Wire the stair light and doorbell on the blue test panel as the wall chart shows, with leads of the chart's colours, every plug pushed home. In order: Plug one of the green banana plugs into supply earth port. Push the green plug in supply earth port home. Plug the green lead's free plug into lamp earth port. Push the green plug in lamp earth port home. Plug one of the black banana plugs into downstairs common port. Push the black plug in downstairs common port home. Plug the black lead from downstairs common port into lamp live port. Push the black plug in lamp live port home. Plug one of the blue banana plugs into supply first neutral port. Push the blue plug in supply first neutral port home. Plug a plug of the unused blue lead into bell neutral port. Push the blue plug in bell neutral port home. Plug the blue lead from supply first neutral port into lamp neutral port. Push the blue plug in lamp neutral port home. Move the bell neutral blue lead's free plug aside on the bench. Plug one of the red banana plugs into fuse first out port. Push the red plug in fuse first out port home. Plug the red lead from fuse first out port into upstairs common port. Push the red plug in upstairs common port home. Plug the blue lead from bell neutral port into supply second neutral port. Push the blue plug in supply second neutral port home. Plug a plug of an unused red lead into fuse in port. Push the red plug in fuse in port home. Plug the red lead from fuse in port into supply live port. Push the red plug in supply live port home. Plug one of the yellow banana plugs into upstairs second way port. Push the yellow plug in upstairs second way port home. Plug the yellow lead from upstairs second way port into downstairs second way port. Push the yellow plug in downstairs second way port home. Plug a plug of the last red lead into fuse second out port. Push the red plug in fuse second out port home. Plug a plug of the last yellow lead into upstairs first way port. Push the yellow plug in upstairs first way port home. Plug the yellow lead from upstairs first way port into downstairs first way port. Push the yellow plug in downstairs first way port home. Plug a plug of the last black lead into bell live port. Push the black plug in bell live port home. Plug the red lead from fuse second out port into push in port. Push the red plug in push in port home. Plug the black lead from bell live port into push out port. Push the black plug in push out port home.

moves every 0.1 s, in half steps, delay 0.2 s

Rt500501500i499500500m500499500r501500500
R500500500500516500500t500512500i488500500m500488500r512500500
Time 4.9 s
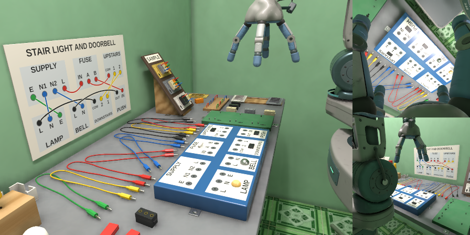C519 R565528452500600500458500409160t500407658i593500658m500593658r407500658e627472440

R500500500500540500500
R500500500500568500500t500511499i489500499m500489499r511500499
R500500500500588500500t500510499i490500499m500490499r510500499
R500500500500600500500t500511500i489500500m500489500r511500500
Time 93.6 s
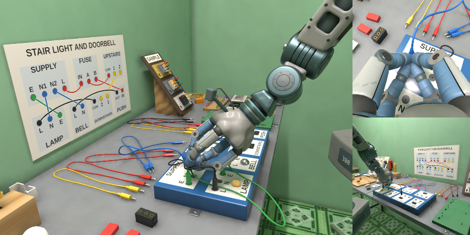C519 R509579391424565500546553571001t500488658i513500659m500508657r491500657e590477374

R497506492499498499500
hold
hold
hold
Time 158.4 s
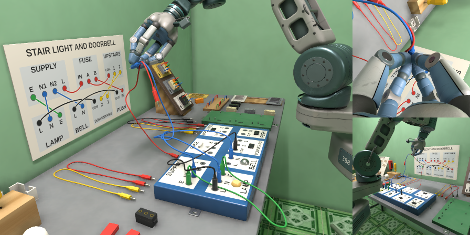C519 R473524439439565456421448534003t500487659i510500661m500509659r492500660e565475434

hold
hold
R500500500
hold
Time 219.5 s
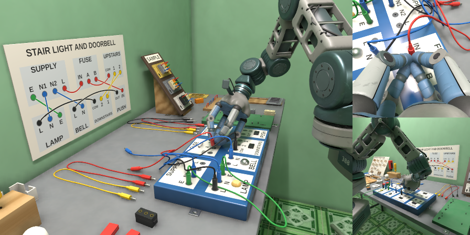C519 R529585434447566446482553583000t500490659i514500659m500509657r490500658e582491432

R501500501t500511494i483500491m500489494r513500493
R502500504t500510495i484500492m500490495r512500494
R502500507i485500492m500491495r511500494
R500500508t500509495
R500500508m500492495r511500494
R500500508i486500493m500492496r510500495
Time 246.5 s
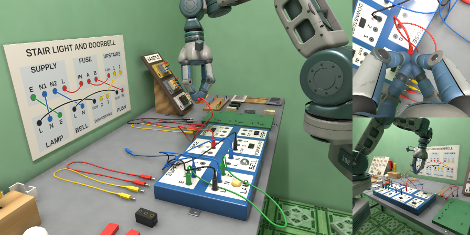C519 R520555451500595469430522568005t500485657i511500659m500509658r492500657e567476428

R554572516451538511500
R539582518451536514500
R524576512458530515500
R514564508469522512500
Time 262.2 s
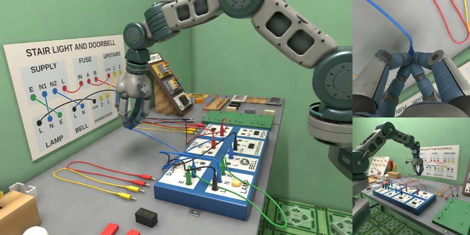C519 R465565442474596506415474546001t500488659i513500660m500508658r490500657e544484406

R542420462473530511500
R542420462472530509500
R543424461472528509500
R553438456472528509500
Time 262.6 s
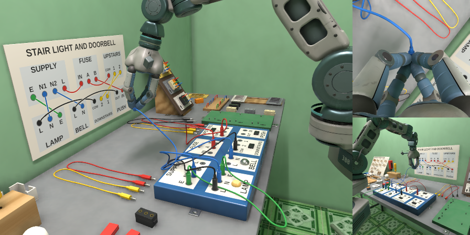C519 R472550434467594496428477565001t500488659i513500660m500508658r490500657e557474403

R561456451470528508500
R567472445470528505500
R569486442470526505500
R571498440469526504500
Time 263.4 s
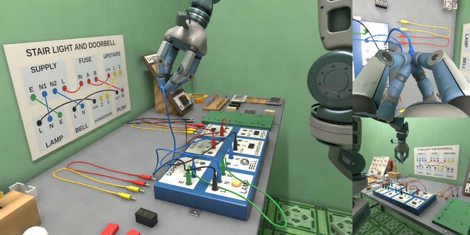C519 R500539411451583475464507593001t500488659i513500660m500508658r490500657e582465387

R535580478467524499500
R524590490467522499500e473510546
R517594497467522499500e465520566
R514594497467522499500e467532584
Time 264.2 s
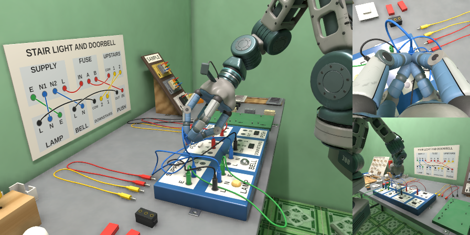C519 R509573405439567457494550586001t500488659i513500660m500508658r490500657e575474408

R501528501e491518521
R500514500500500500500e497508506
hold
R500500500
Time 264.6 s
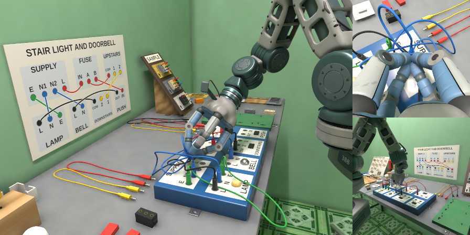C519 R510580405439566456497554584001t500488659i513500660m500508658r490500657e573478414

hold
R501502499t500522486i467500477m500472480r527500481
R513508490t500520488i469500480m500475483r524500484
R522512483t500519489i471500482m500476485r522500486
R518512487t500518490i473500483m500478486r521500487
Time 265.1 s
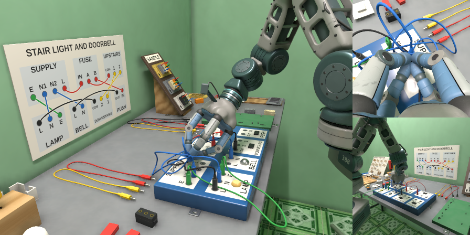C519 R510581405439566456497554584001t500488659i513500660m500508658r490500657e573478414

R507510496r520500487
R503508500t500517491i474500485m500479487r520500488
R501506501i475500485r519500488
R501506501m500480487
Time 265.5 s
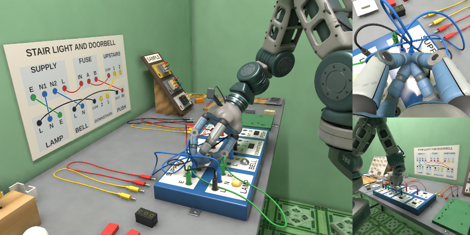C519 R513583403438565456497554584001t500488659i513500660m500508658r490500657e574479415

Re505508491
R503502503t500516491m500480488r519500489
R507500504i476500485
R509498508m500481488r518500489
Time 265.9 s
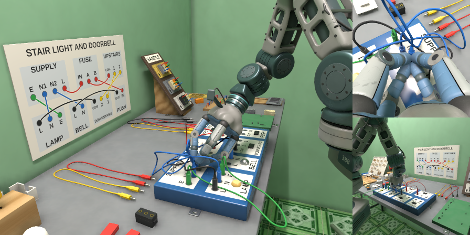C519 R513584403439566456497554584001t500488659i513500660m500508658r490500657e575480414

R507500510
R507500507
R507502507
R506502506
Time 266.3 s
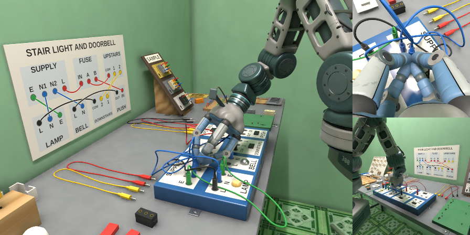C519 R515583404439565456497554584001t500488659i513500660m500508658r490500657e576480415

hold
hold
hold
hold
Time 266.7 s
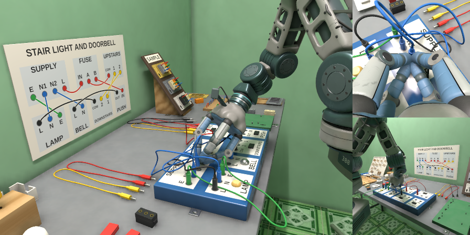C519 R516584405439565456497554584001t500488659i513500660m500508658r490500657e576480415

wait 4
R500502500t500524485i463500474m500469477r530500478
R500504500t500534474i450500455m500456458r543500460
R501508501t500537470i447500448m500453452r547500454
R500508503i447500447m500453452r546500454
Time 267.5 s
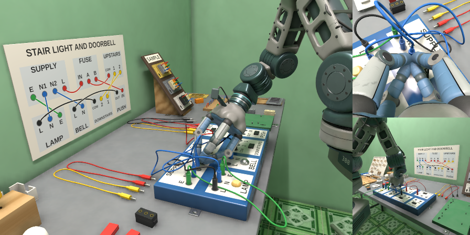C519 R516584405439565456497554584000t500489658i513500660m500507657r491500657e576480415

R500510503
R497510503t500535472i447500448m500454453r546500455
Rt500527480i456500463m500464468r537500469
Rt500509493i480500486m500488490r514500490
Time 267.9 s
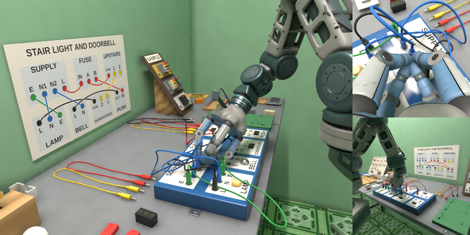C519 R516585405439565455496554584000t500490657i514500660m500506657r491500657e576481417

Rt500495500i501500497m500508500r494500500
Rt500492500i504500497m500510500r492500500
Rt500492501i505500498m500509501r493500501
Rt500495501i504500500m500506501r496500501
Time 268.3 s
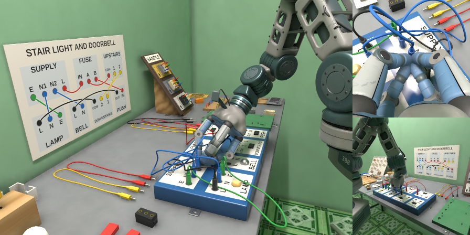C519 R516585406439566456497554584010t500485657i515500657m500514657r485500657e576481417

Rt500499501m500504501
R500500500501498499500t500497500i504500500m500506500r496500500
R499498499510492490500t500498500i503500500m500506500
R497496497517484480500t500496500i505500500m500507500r495500500
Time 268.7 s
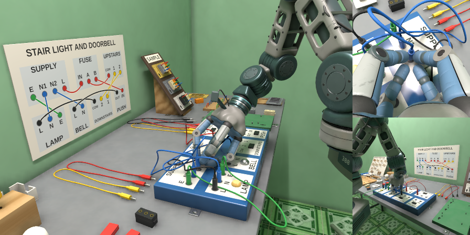C519 R516585406439566456497553585018t500481658i518500657m500519657r482500657e576481416

R493494496521480475500m500507501
R490496496522480474500m500506501
R489494495523480475500
R488494492523480475500
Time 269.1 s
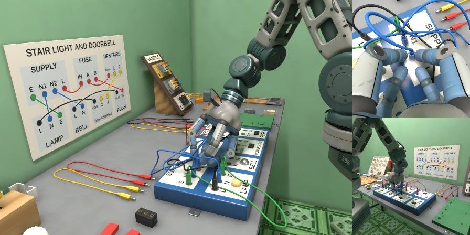C519 R515585405456580459493542590028t500477658i522500657m500524657r478500657e571476405

R488494492525480477500m500499500
R487492493526480478500m500497500
R488492492526480481500
R488494492526480481500m500497500
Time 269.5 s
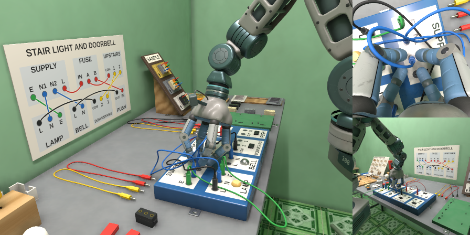C519 R513584404478593472484525595029t500477658i523500657m500525658r477500657e568473393

R491496492529480481500
R493498493529478481500t500501500
R494498492529478484500t500508497i490500496m500489496r511500496
R497500494528482485500t500517491i476500487m500475486r525500486
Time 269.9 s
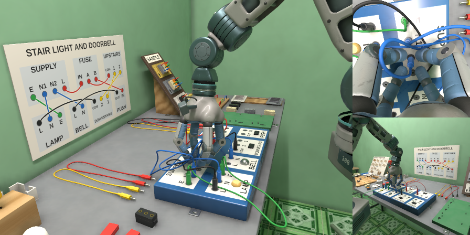C519 R512583403493599487473511596026t500478658i523500657m500523658r477500657e565473384

R498500496520488491500t500525485i464500477m500464476r536500476
Rt500517490i474500483m500474483r526500483
Rt500510495i483500490m500484490r517500490
Rm500484490
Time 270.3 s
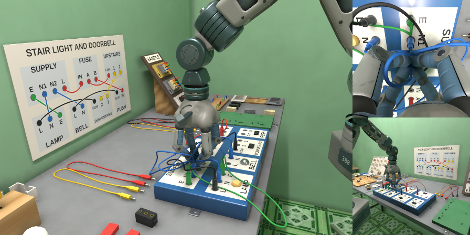C519 R511583402500600500465500594005t500488653i512500653m500512653r488500653e563474378

Rt500520487i469500476m500470476r531500476
Rt500526481i462500467m500463467r538500466
Ri462500466m500462466
Ri462500466r538500466
hold
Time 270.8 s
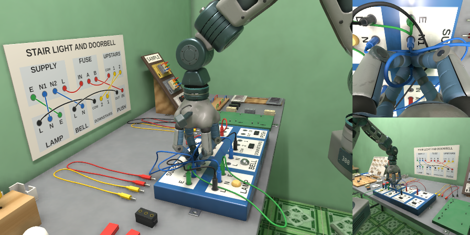C519 R511583402500600500465500594004t500488653i512500653m500511653r489500653e563473378

hold
R500506500
R500512500
R500516500
R500520500
R500522500
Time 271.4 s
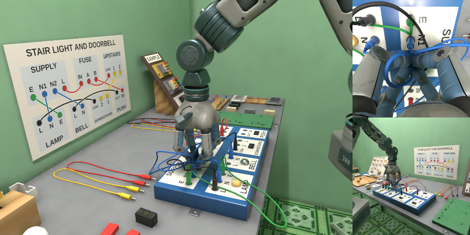C519 R511584402500600500465500594004t500488653i512500653m500511653r489500653e563474378

R500522500
hold
hold
R500514500t500524484i464500470m500465470r536500469
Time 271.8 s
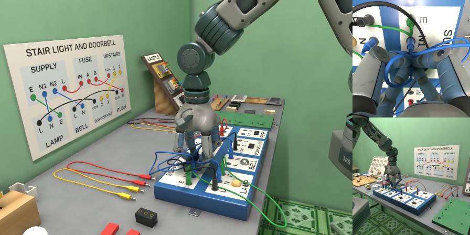C519 R512585402499600500465499594004t500488653i512500652m500511653r489500653e562474379

R500510500t500521486i467500474m500468474r533500473
Rt500514491i476500483m500476483r524500483
Rt500500499i495500497m500495497r505500497
Rt500490504i510500504m500510504r490500504
Rt500488505i512500505m500513505r487500505
Rt500488505i513500505m500514505r486500505
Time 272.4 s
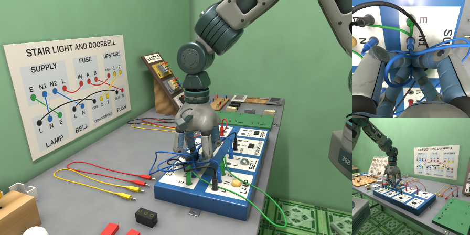C519 R512585402500600500465500594006t500487653i513500653m500512653r488500653e562474379

R500498500t500491503i511500504m500508502r493500502
R501478499t500494502i508500503m500502501r498500501
R500456497m500499500r501500500
R500434497
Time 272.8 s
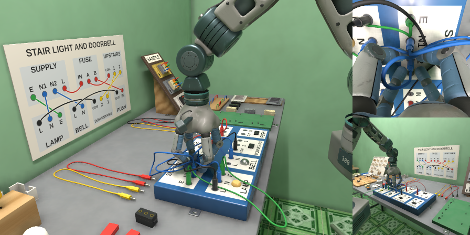C519 R512585402500600500465500594031t500474658i525500658m500525658r475500658e563474379

R501418496t500501500i501500500
R501410493t500503499i497500499
R504412490t500504499i495500499
R503428491t500503499i495500499
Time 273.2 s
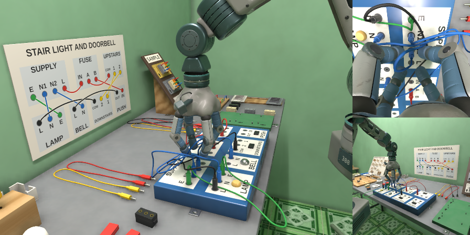C519 R512568401499600500465499594031t500473659i528500659m500524658r476500658e571470375

R501450496t500502499i497500499
R500474500
R500492500
hold
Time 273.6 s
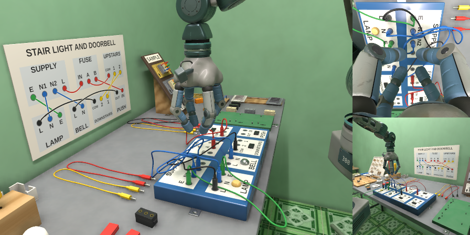C519 R512557400500600500465500594028t500476657i524500658m500524658r476500658e575468373

hold
hold
hold
R480506498500516500500
R459512497500532500500
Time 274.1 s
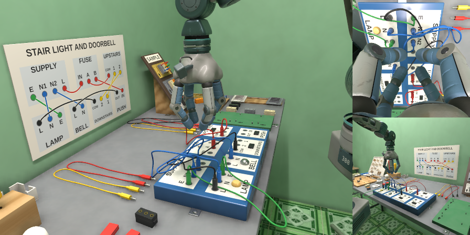C519 R512557400500600500465500594028t500476657i524500658m500524658r476500658e575468373

R446514496500546500500
R442512494500556500500
R442510494500562500500
R440510496500562500500
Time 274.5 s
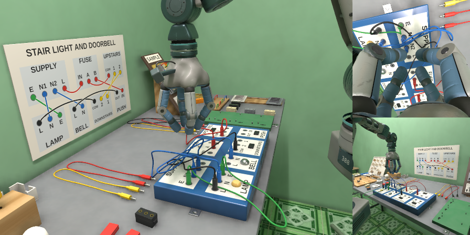C519 R501559399501600500501500600028t500476657i524500658m500524658r476500658e566471375

R440508496501562501500
R442506494500562503500
R440508493500560503500
R442510494501560501500
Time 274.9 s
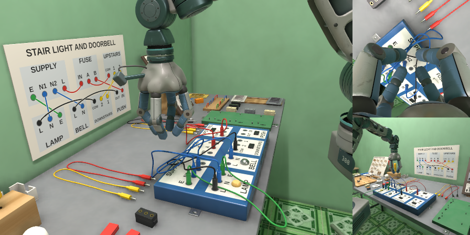C519 R489561398501600500540500592028t500476657i524500658m500524658r476500658e556476377

R442514497500562500500
R443516496499562501500
R448526497500562503500
R455534495501560501500t500504500i496500500m500496500r504500500
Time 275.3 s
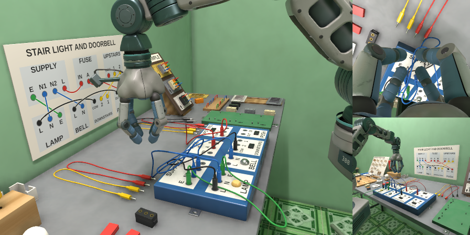C519 R477563397501600500576500565028t500476657i524500658m500524658r476500658e545484380

R466544495501552501500t500503499i495500498m500495498r505500498
R476552499501540501500t500503500i497500500m500497500r504500500
R489556500499522501500t500502499i496500498m500496498r504500498e484532499
R500556503499508501500t500499500i501500500m500501500r499500500e493524499
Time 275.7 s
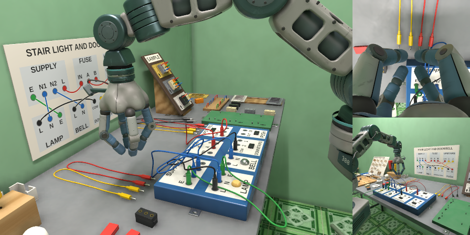C519 R469572396501600500595499532021t500479657i520500657m500520657r480500657e538491381

R519550509t500502499i496500498m500496498r504500498
R530540518t500505498i492500497m500493497r508500497
R534524519r508500497
R529512516
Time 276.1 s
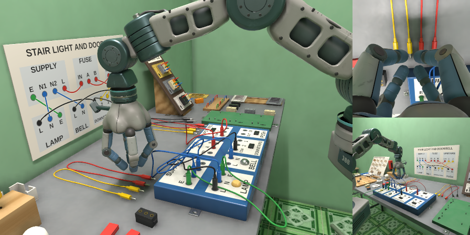C519 R472583398500600500596500529016t500482656i517500656m500517655r483500656e538494381

R517504508t500496502i506500503m500506503r494500503
R506502503
hold
hold
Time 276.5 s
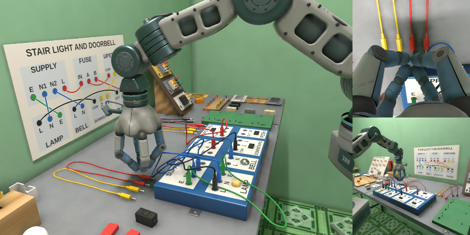C519 R476585400500600500596500529018t500481657i517500657m500518656r483500657e540492381

R496510504497496494500m500501501
R492524506494494486500
R487532507490490479500
R486530506488488475500
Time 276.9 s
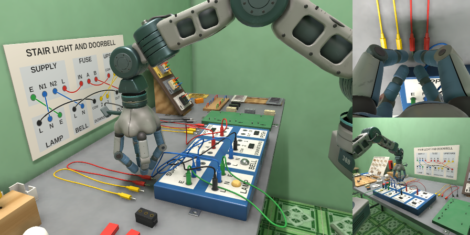C519 R476587400505600498595496531020t500480657i519500657m500520657r481500657e537496383

R490530507490488476500
R494530506491492483500
R499524501494496492500
R500514500
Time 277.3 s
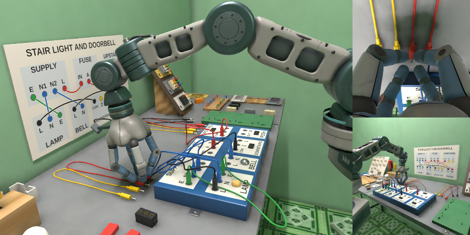C519 R474594401521597492591483539021t500480657i519500657m500520658r481500657e527508392

R501506499500500500500
hold
hold
Rt500504500i495500500m500495500r505500500
